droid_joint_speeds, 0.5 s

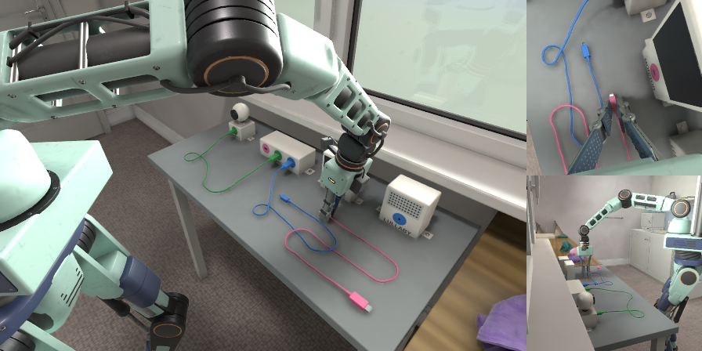R joints 4 77 40 71 -38 50 -94, 561 232 25, -14 16 -98, 75 66 0, 12. Torso joints 412. Base. Camera 423 -321 578, -3 79 -61, 100 0 -5

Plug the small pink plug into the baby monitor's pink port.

[-0.01, -0.17, -0.10, 0.21, 0.12, -0.23, 0.57, 1.00, 0.000, 0.000, 0.000, 0.000]
